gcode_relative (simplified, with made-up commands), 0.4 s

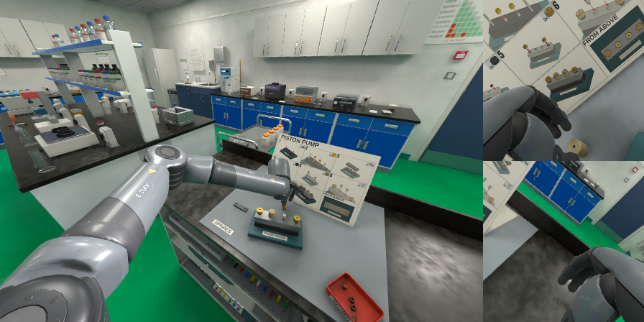R 489 -414 222, 0 1 -100, 97 -22 0, 56, tips 17 11 124, 27 83 125, 6 83 124, -16 83 121. L 682 61 69, -8 1 -100, -96 25 8, 30, tips 17 -24 124, 26 -70 125, 6 -70 124, -13 -41 67. Base. Camera 132 36 584, 78 34 -52, 40 -92 0

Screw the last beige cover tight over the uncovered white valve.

T1 G91 G1 X0.0 Y0.0 Z0.0 A0.0 B0.0 C0.0 S55.7
T2 G91 G1 X-1.1 Y-0.4 Z-23.3 A0.1 B0.3 C0.2 S22.4
T2 M100 (thumb) -0.1 -5.4 0.0
T2 M100 (index) 0.0 4.1 0.0
T2 M100 (middle) 0.0 3.0 0.0
